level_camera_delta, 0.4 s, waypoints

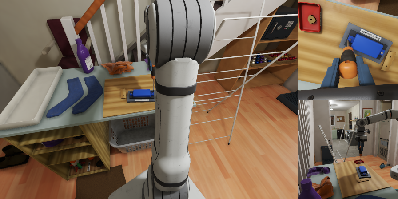R 22 358 596, 2 100 -1, -87 1 -49, 27. Camera 567, 0 70 71, 100 0 0

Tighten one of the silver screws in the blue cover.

R494499498498395501491
